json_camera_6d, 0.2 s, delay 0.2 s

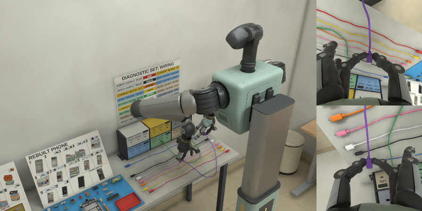R 319 188 2069, -10 78 62, -91 18 -38, 9, tips 0 -15 144, 23 85 142, 0 12 145, -23 78 145. L 138 316 1814, -12 80 59, -61 41 -68, 9, tips 0 15 144, 23 -78 145, 0 -11 146, -23 -78 145. Base. Camera 1299, -3 -86 -50
{"right": {"position": [0.319, 0.188, 2.069], "rotation": [0.406, 0.598, -0.691, -0.908, 0.179, -0.379], "gripper": 0.009, "thumb": [0.000, -0.015, 0.144], "index": [0.023, 0.085, 0.142], "middle": [0.000, 0.012, 0.145], "ring": [-0.023, 0.078, 0.145]}, "left": {"position": [0.138, 0.316, 1.814], "rotation": [0.784, 0.437, -0.441, -0.610, 0.410, -0.679], "gripper": 0.009, "thumb": [0.000, 0.015, 0.144], "index": [0.023, -0.078, 0.145], "middle": [0.000, -0.011, 0.146], "ring": [-0.023, -0.078, 0.145]}, "base": [0.000, 0.000, 0.000]}

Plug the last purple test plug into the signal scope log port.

{"right": {"position": [0.260, 0.172, 2.121], "rotation": [0.558, 0.558, -0.614, -0.816, 0.235, -0.528], "gripper": 0.000, "thumb": [0.000, 0.008, 0.133], "index": [0.023, 0.089, 0.139], "middle": [0.000, -0.021, 0.126], "ring": [-0.023, 0.079, 0.145]}, "left": {"position": [0.200, 0.272, 1.871], "rotation": [0.629, 0.519, -0.579, -0.773, 0.332, -0.541], "gripper": 0.000, "thumb": [0.000, -0.007, 0.133], "index": [0.023, -0.078, 0.145], "middle": [0.000, 0.025, 0.123], "ring": [-0.023, -0.078, 0.145]}, "base": [0.000, 0.000, 0.000]}
